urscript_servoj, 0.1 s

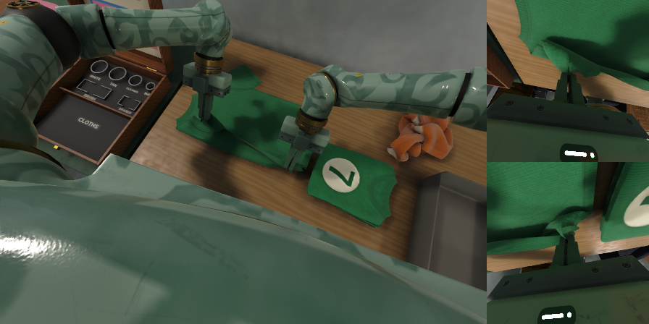R joints 89 12 -115 87 -90 84 -135, 347 -34 51, -51 3 -86, -6 -100 0, 4. L joints 75 42 -86 93 139 -125 92, 392 234 88, -50 3 -86, -5 -100 -1, 5. Torso joints 324. Base. Head 20 69. Camera 124 20 554, 34 12 -93, 34 -94 0
servoj([1.5570, 0.2181, -2.0148, 1.5216, -1.5675, 1.4625, -2.3625]) # right
rq_move(247) # right
servoj([1.3045, 0.7390, -1.4985, 1.6179, 2.4193, -2.1773, 1.6092]) # left
rq_move(243) # left
set_torso([0.324])
set_base([0.000, 0.000, 0.0000])
set_head([0.3513, 1.1988])

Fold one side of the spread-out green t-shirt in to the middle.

servoj([1.5379, 0.2005, -2.0146, 1.4323, -1.5244, 1.5137, -2.4653]) # right
rq_move(254) # right
servoj([1.3035, 0.6644, -1.5116, 1.4605, 2.4480, -2.2133, 1.5522]) # left
rq_move(240) # left
set_base([0.000, 0.000, -0.0002])
